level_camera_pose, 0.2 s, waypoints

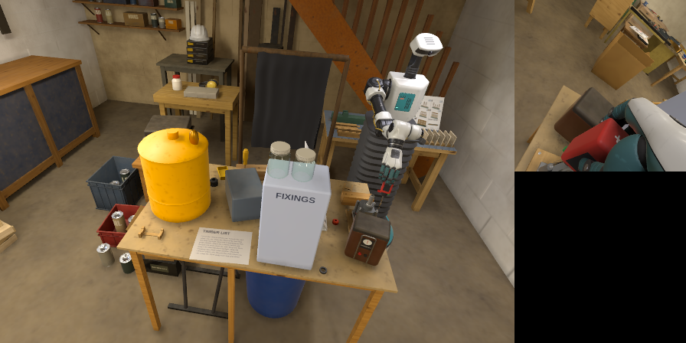R 625 721 1013, -2 100 -1, -29 -1 -96, 34, tips 23 23 124, 19 74 126, 3 72 125, -13 64 121, -28 68 109. Base. Camera 1038, 3 57 82, 100 -5 0
R656680503498600499471499404034t500500500i500500500m500500500r500500500l500500500 B500500500

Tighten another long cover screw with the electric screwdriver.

R656680503498600499471498404019t501538484i500474492m501488495
